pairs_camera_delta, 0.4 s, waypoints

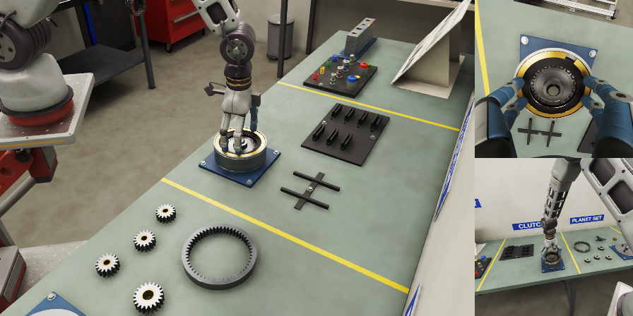R 6 -55 988, 2 79 62, 35 -58 73, 93, tips 19 -54 147, 18 54 146, -18 54 147, -18 -54 146. Base. Camera 1524, -1 -79 -62

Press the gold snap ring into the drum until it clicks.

position x=+0 y=+11 z=+8 grip=+1 thumb thumb_x=+0 thumb_y=+0 thumb_z=+0 index index_x=+0 index_y=+0 index_z=+1 middle middle_x=+0 middle_y=+0 middle_z=+0 ring ring_x=+0 ring_y=-1 ring_z=+1 | base forward=+0 left=+0 turn_left=+0.0
